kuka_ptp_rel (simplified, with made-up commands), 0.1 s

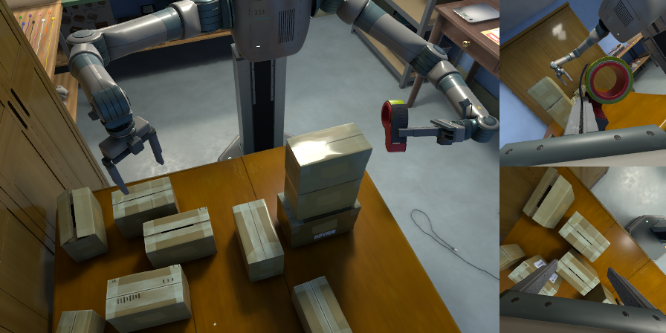R joints 106 65 -98 84 -84 96 -19, 606 -533 299, 0 1 -100, -62 79 0, 122. L joints 54 45 -50 58 -28 98 -125, 620 274 252, -23 -97 -1, -83 20 -52, 3. Torso joints 707. Base. Camera 1307 -359 1085, -63 12 -77, 24 97 -4

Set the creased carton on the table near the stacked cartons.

R: PTP_REL {A1 -0.64, A2 1.26, A3 -0.19, A4 -1.64, A5 -0.67, A6 -0.64, A7 -0.57}
L: GRIP(0.0)
